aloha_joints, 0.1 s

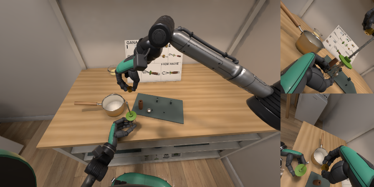R joints 81 19 -65 105 78 -77 1, 402 102 251, 3 -4 -100, 20 98 -3, 15, tips 15 30 124, 24 60 126, 7 61 126, -10 43 56, -22 41 51. L joints -41 6 -9 124 -30 8 113, 357 96 57, 62 -78 -12, -79 -62 -1, 21, tips 16 -26 124, 21 -61 125, 4 -63 126, -12 -55 121, -28 -59 109. Torso joints 285. Base. Head 9 41. Camera 119 13 521, 69 11 -72, 15 -99 -1
[-0.714, 0.096, -0.157, 2.160, -0.531, 0.143, 1.966, 0.21, 0.016, -0.026, 0.124, 0.021, -0.061, 0.125, 0.004, -0.063, 0.126, -0.012, -0.055, 0.121, -0.028, -0.059, 0.109, 1.408, 0.336, -1.136, 1.827, 1.369, -1.351, 0.024, 0.16, 0.015, 0.030, 0.124, 0.024, 0.060, 0.126, 0.007, 0.061, 0.126, -0.010, 0.043, 0.056, -0.022, 0.041, 0.051, 0.285, 0.000, 0.000, 0.000, 0.151, 0.720]

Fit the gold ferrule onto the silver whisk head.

[-0.714, 0.096, -0.158, 2.160, -0.532, 0.141, 1.966, 0.06, 0.017, -0.053, 0.115, 0.020, -0.046, 0.119, 0.004, -0.049, 0.118, -0.012, -0.057, 0.123, -0.028, -0.059, 0.109, 1.431, 0.316, -1.125, 1.860, 1.376, -1.379, 0.082, 0.01, 0.016, 0.045, 0.121, 0.023, 0.053, 0.123, 0.006, 0.053, 0.123, -0.010, 0.042, 0.056, -0.022, 0.042, 0.051, 0.285, 0.000, 0.000, 0.000, 0.150, 0.720]
